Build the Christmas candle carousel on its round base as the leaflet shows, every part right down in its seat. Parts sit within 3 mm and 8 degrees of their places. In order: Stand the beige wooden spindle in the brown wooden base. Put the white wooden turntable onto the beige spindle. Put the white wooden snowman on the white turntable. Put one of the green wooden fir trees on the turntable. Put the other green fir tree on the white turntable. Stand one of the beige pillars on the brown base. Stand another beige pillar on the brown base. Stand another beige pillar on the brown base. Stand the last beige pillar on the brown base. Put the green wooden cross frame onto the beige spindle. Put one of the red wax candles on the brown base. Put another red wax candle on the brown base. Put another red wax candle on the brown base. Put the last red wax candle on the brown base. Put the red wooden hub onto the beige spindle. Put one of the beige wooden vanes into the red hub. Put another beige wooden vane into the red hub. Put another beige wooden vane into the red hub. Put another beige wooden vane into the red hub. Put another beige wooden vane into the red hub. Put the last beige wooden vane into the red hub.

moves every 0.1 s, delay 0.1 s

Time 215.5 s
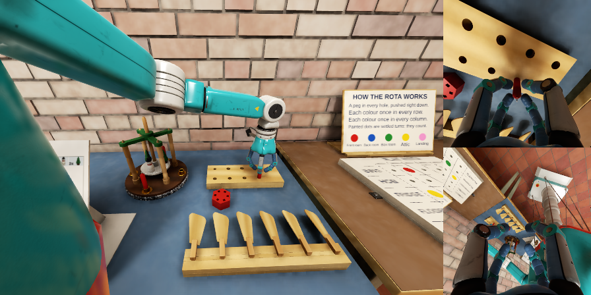C528 R592478212480591537404489475040t500474623i527500623m500527623r473500623e598446123 L535580360500600500533500595023t500519622i518500622m500482622r482500622e468510337 E546528

Lt500501501i502500501m500497501r498500501
Lt500499501i500500502m500500502r500500502
Lt500496501m500503501r503500501
Lt500495500i496500500
Lt500495500i495500500m500505500r505500500
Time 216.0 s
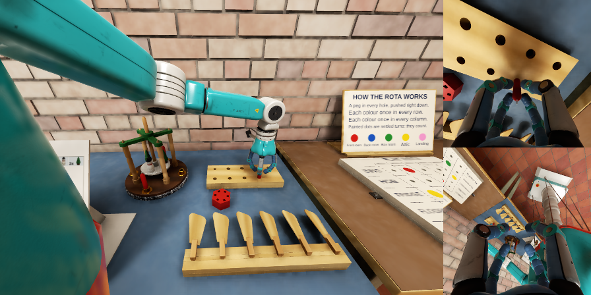C528 R592478212480591537404489475040t500474623i527500623m500527623r473500623e598446123 L535581360500600500533500595018t500516623i517500623m500484623r483500623e468511337 E546528

Lt500495500i495500500m500505500r505500500
Lt500495500i495500500m500505500r505500500
Lt500498500i495500500m500502500r505500500
Li498500499m500503499r502500499
Lt500492496i489500494m500513493r511500494
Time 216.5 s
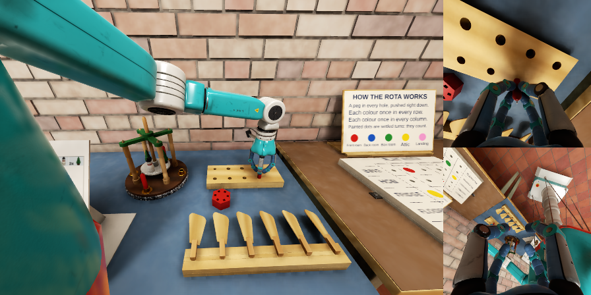C528 R592478212480591537404489475040t500474623i527500623m500527623r473500623e598446123 L535580360500600500533500595011t500512624i512500624m500487624r487500624e468511337 E546528

Lt500485491i480500487m500522486r520500487
Lt500481488i475500482m500527481r526500482
Li476500483m500526482r525500483
hold
Li477500484r524500484
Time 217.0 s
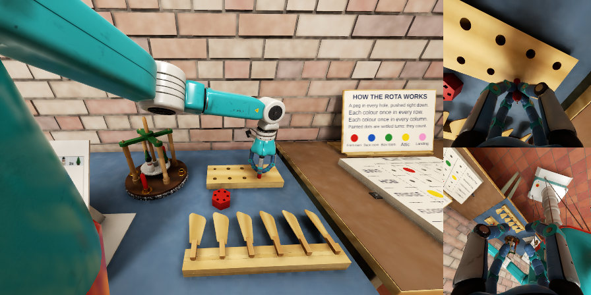C528 R592478212480591537404489475040t500474623i527500623m500527623r473500623e598446123 L535581360500600500533500595008t500510623i510500622m500489623r489500623e468511337 E546528

hold
L500497499
L500487499
L498477500
L493478501500501500500
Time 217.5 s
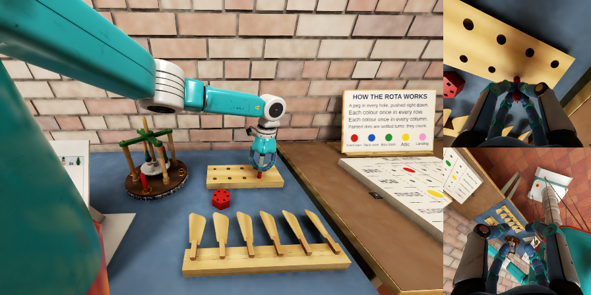C528 R592478212480591537404489475040t500474623i527500623m500527623r473500623e597446123 L535577360500600500533500595008t500510623i510500622m500489623r489500623e468510337 E546528

L485483501500502500500
L470484502500508500500
L457483504500515500500
L451484506500519500500
L450487507500522501500
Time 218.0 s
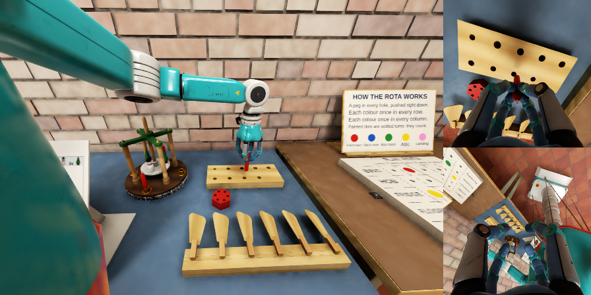C528 R592478212480591537404489475040t500474623i527500623m500527623r473500623e598446123 L520568362500600501548499588008t500510623i510500622m500489623r489500623e453506343 E546528

L450490509500525501500
L449494510499526500500
L448499510499526500500
L448503508500527500500
L449505504500526500500
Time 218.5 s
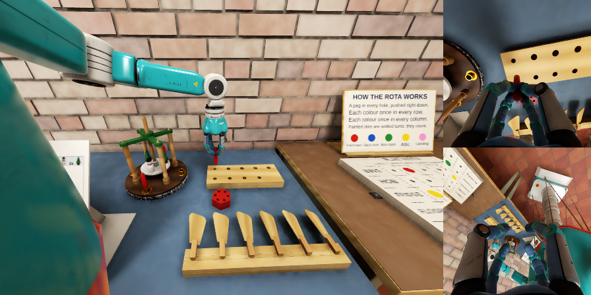C528 R592478212480591537404489475040t500474623i527500623m500527623r473500623e598446123 L492565367500600501583500556008t500510623i510500622m500489623r489500623e428497344 E546528

L449504500500524500500
L449503499500521500500
L452504498500518500500
L465506498500513500500
L479507499500507500500
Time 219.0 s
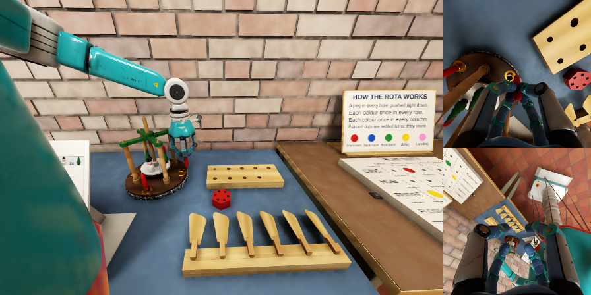C528 R592478212480591537404489475040t500474623i527500623m500527623r473500623e598446123 L465568367500600501598500518008t500510623i510500622m500489623r489500623e407486339 E546528

L491505500499503500500
L497502500
hold
L500500499
hold
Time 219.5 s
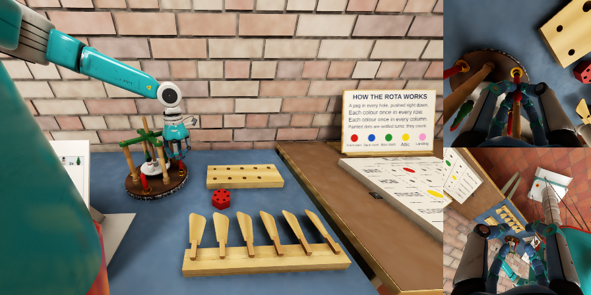C528 R592478212480591537404489475040t500474623i527500623m500527623r473500623e598446123 L461570367500600501599500514008t500510623i510500622m500489623r489500623e404484338 E546528

L500499500
hold
hold
hold
L499501501
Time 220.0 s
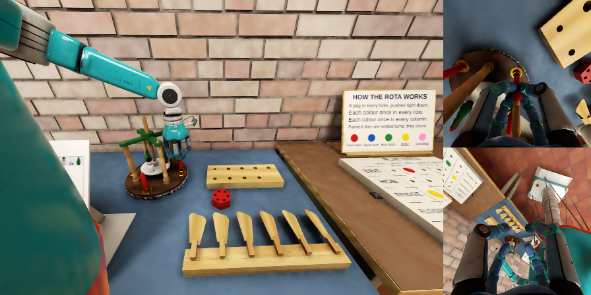C528 R592478212480591537404489475040t500474623i527500623m500527623r473500623e598446123 L461570367500600501599500514008t500510623i510500622m500489623r489500623e404484338 E546528

L499503502
L499504501
L500504500
L500504499
L499505499
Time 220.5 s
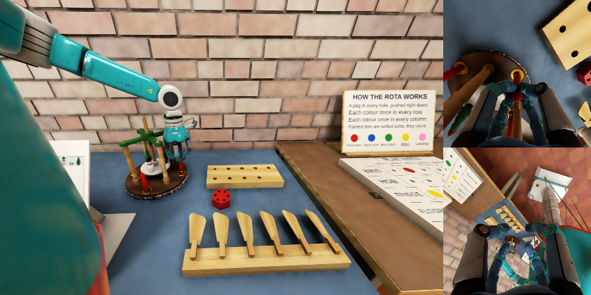C528 R592478212480591537404489475040t500474623i527500623m500527623r473500623e598446123 L461572368500600501599500514008t500510623i510500622m500489623r489500623e404486338 E546528

L499499500
Li478500485m500525483
hold
hold
hold
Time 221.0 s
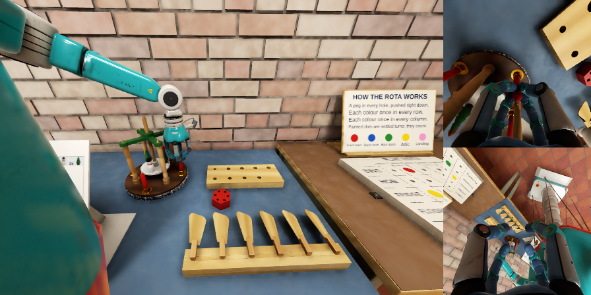C528 R592478212480591537404489475040t500474623i527500623m500527623r473500623e598446123 L461572368500600501599500514007t500510623i510500622m500489623r489500623e404486338 E546528

hold
L500497500
L500495499
hold
L499497500
hold
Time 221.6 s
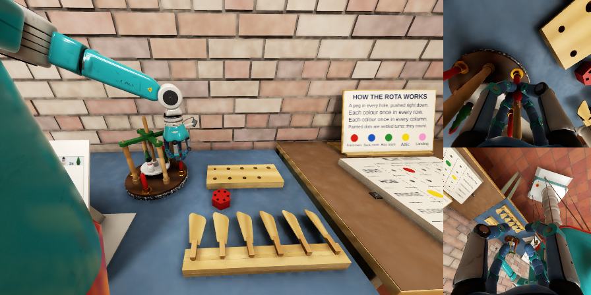C528 R592478212480591537404489475040t500474623i527500623m500527623r473500623e598446123 L461571367500600501599500514008t500510623i510500622m500489623r489500623e404485338 E546528

hold
hold
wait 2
L500499499499500499500
L500500499498500499500
L500501500498500499500
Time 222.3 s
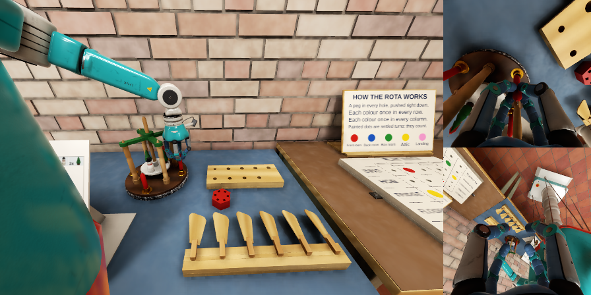C528 R592478212480591537404489475040t500474623i527500623m500527623r473500623e598446123 L461571367501600500599499514008t500510623i510500622m500489623r489500623e404485338 E546528

L500503500
L499504500
L499505499
L500505499
L500504500
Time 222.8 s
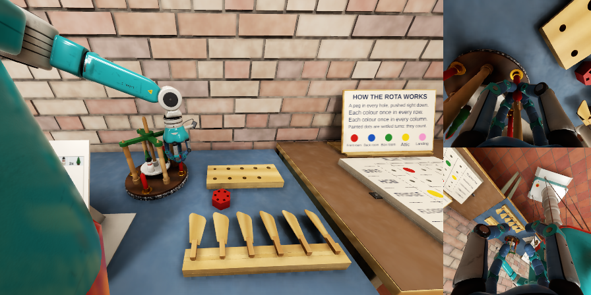C528 R592478212480591537404489475040t500474623i527500623m500527623r473500623e598446123 L461573367501600498599499514008t500510623i510500622m500489623r489500623e404487338 E546528

L500504500
L499504500t500482488i478500486m499525483r524500483
L499503500
hold
L500500499
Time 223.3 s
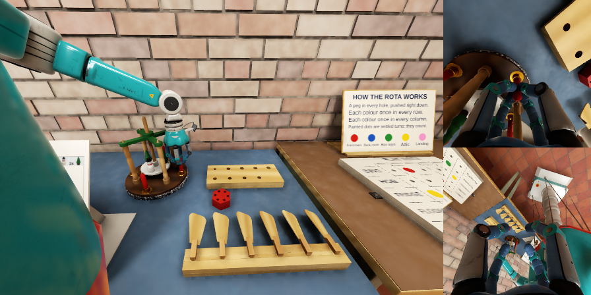C528 R592478212480591537404489475040t500474623i527500623m500527623r473500623e598446123 L461576368501600498599499514007t500510623i510500622m500489623r489500622e405488338 E546528

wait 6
Lt500483489i479500487m499524485r523500485
Lt500491496i489500495m500512494r512500494
Lt500501500i500500501m500501500r500500501
Lt500502500i501500500m500499500r499500500
Lt500503499i503500499m500497499r497500499
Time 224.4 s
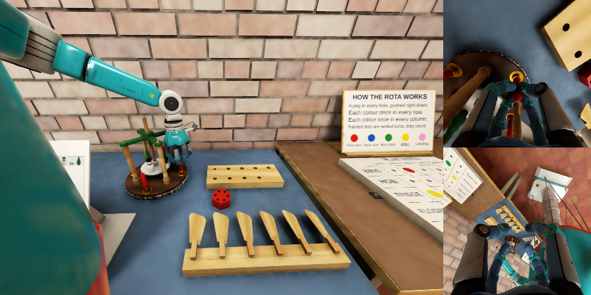C528 R592478212480591537404489475040t500474623i527500623m500527623r473500623e598446123 L461576367501600498599499514010t500512623i512500623m500488624r488500624e405488338 E546528

Lt500503499i503500499m500496499r497500499
Lt500507500i507500500m500493500r493500500
hold
hold
Lr498500500
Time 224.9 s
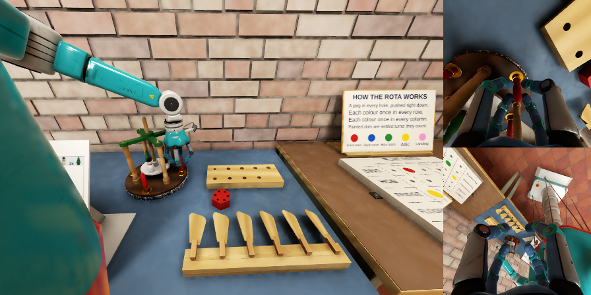C528 R592478212480591537404489475040t500474623i527500623m500527623r473500623e598446123 L461576367501600498599499514024t500519623i518500623m500481623r481500623e405489338 E546528

hold
hold
L500488500
L501477499500501500500
L506475494500504501500
L513480488499509502500t500504500i505500500m500496500r496500500
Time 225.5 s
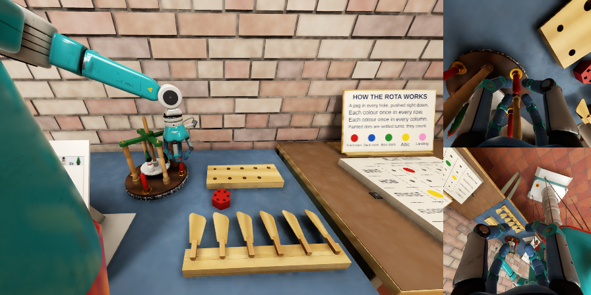C528 R592478212480591537404489475040t500474623i527500623m500527623r473500623e598446123 L462570367501600498599499513026t500520623i519500623m500480623r480500623e404486338 E546528

L523486480499517503500t500513500i513500500m500487500r487500500
L533493473499523503500t500520500i521500500m500480500r479500500
L537504471499527504500t500520500i521500500m500479500r479500500
L537513472499530505500r485500500
L537518472499531505500
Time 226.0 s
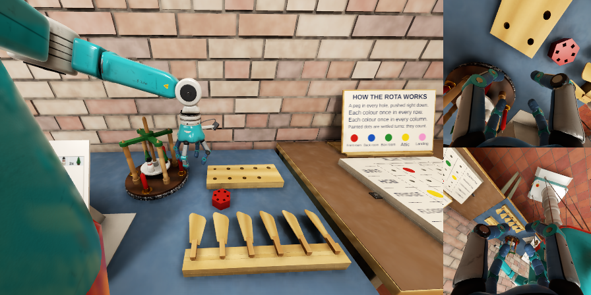C528 R592478212480591537404489475040t500474623i527500623m500527623r473500623e598446123 L477568354493600497596506473066t500541623i539500623m500461624r461500623e412490341 E546528

L536519472499531505500
L536520472499529505500t500501500
L535521473499526504500
L527519480499518503500
L516515487500511502500
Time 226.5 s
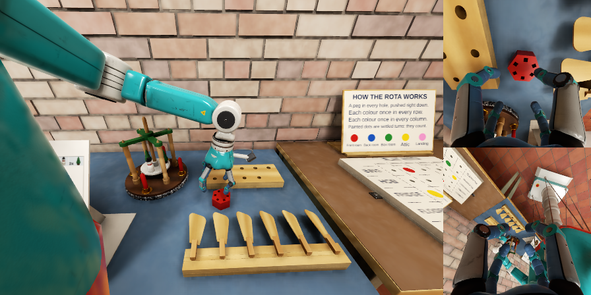C528 R592478212480591537404489475040t500474623i527500623m500527623r473500623e597446123 L497580340484599501568512428075t500544623i544500623m500456623r456500623e435505343 E546528

L507509493500505500500
hold
L500500500
hold
hold
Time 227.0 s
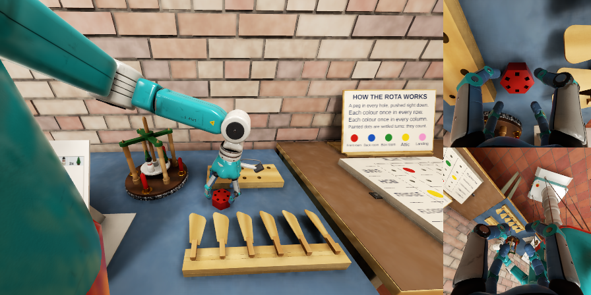C528 R592478212480591537404489475040t500474623i527500623m500527623r473500623e598446123 L500583337483599502563512423075t500544623i544500623m500456623r456500623e441509342 E546528

L499499499
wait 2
L500506499500500501500
L500514499i499500500m500501500r501500500
L500517499t500494499i492500499m500508499r508500499
L500515500t500497500i498500500m500502500r503500500
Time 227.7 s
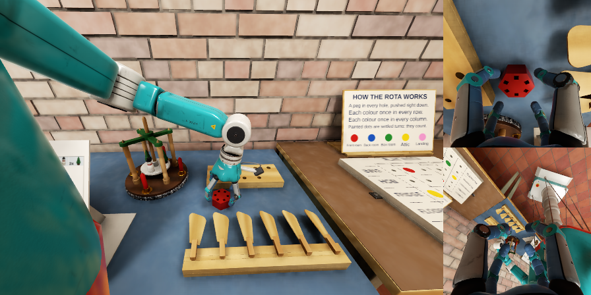C528 R592478212480591537404489475040t500474623i527500623m500527623r473500623e598446123 L500587337482598502563513423075t500544623i544500623m500456623r456500623e442510341 E546528

L499509500t500492499i490500499m500510499r510500499
Lt500501500i502500500m500498500r498500500
hold
Lt500497501i497500501m500504501r503500501
Li496500500m500505500r505500500
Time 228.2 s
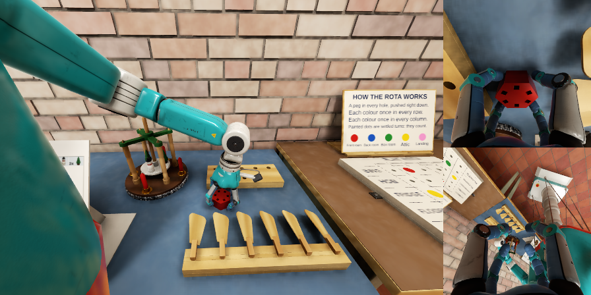C528 R592478212480591537404489475040t500474623i527500623m500527623r473500623e598446123 L500592337482598502563513423066t500540623i539500623m500461623r461500623e443512340 E546528

Li495500500r505500500
Lt500495500i495500500m500506500r505500500
Lt500494500i495500500r505500500
Lt500499500i501500500m500501500
Lt500493498i491500498m500509497r509500498
Lt500486495i481500494m500519493r518500494
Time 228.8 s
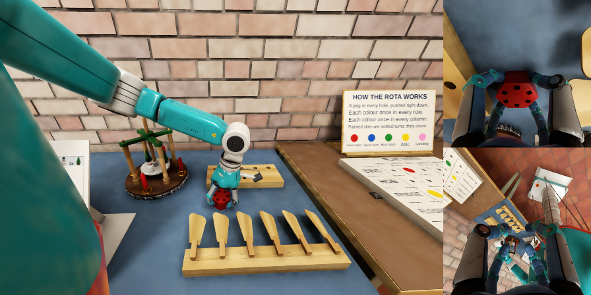C528 R592478212480591537404489475040t500474623i527500623m500527623r473500623e598446123 L500591337482598502563513423056t500535624i536500623m500465624r466500623e443512340 E546528

Lt500481493i473500490m500527489r525500490
Lm500526490
Li475500491
Lm500525491
hold
L500497499
L498490500
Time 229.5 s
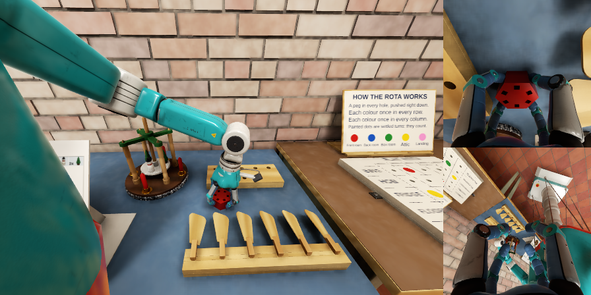C528 R592478212480591537404489475040t500474623i527500623m500527623r473500623e598446123 L500591337482598502563513423052t500533623i534500623m500467623r468500623e443512340 E546528

L494480502
L486470506
L478463510500499500500
L474458513500498500500
L473456513
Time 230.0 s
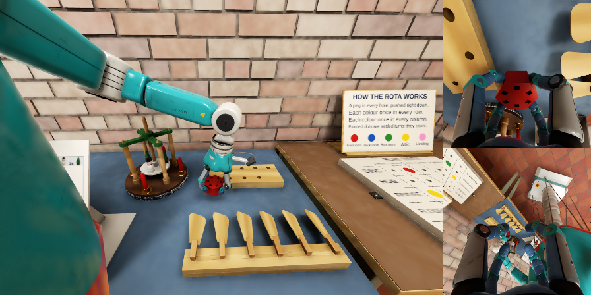C528 R592478212480591537404489475040t500474623i527500623m500527623r473500623e598446123 L493577340482598502564513424052t500533623i534500623m500467623r468500623e435505343 E546528

L475455514500499501500
L475455515500498501500
L476455516500498500500
L475456517500498500500
L473457518
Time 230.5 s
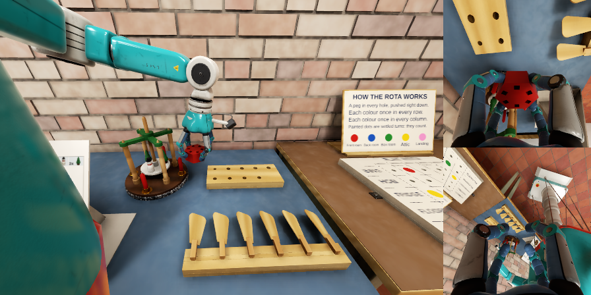C528 R592478212480591537404489475040t500474623i527500623m500527623r473500623e598446123 L479553349482598502566513426052t500533623i534500623m500467623r468500623e420486345 E546528

L470459518500498500500
L466463517
L462468517499498500500
L459472517
L456476517500499501500
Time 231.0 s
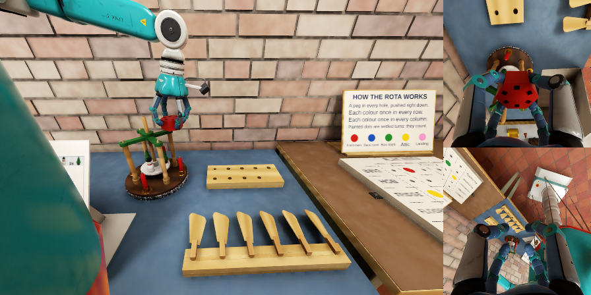C528 R592478212480591537404489475040t500474623i527500623m500527623r473500623e598446123 L461533359483598501568513428052t500533623i534500623m500467623r468500623e405466338 E546528

L455479516500498501500
L457484514
L468493510
L480500507
L491503503
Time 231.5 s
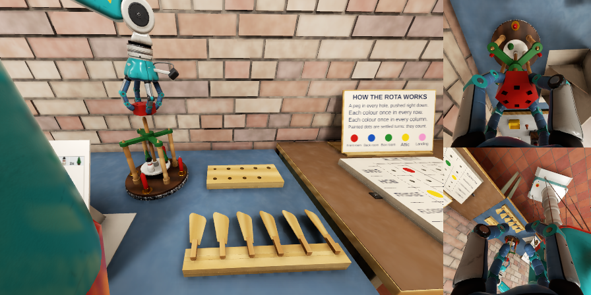C528 R592478212480591537404489475040t500474623i527500623m500527623r473500623e598446123 L440525366482598501569513429052t500533623i534500623m500467623r468500623e395449326 E546528

L497501501
hold
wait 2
L500500500501500499500
L499502500501499498500
L498503500500499498500m501525491
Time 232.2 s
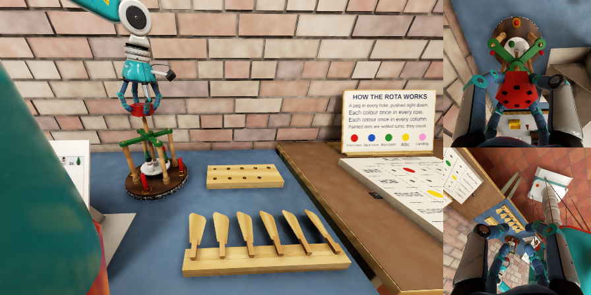C528 R592478212480591537404489475040t500474623i527500623m500527623r473500623e598446123 L439526367482598501569513429052t500533623i534500623m500467623r468500623e395448325 E546528

L498504500500500498500m501525491
L498504500m501525491
L499504499m501525491
L500504499m501525491
L500505499m501525491
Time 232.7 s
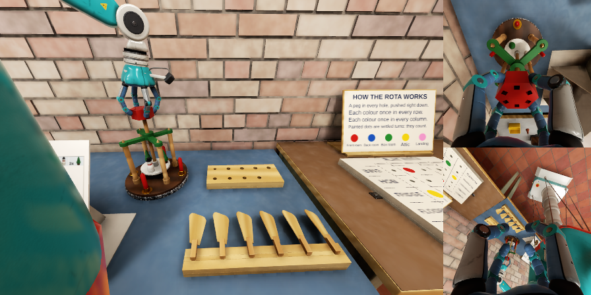C528 R592478212480591537404489475040t500474623i527500623m500527623r473500623e598446123 L438529367485599501570512430052t500533623i534500623m500467623r468500623e394447325 E546528

L500505500m502525491
L500504500m502525491
L500504500i475499491m502525491
L500505499i475499491m502525491
L499505499i475499491m502525491
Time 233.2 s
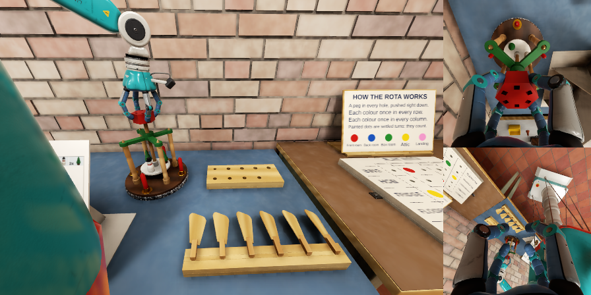C528 R592478212480591537404489475040t500474623i527500623m500527623r473500623e598446123 L438532367485599501570512430052t500533623i534500623m500467623r468500623e395449326 E546528

L499504500i475499491m502525491r524499491
L500503500i475499491m502525491r524499491
L500502500i475499491m502525491r524499491
Li475499491m502525491r524499491
Li475499491m502525491r524499491
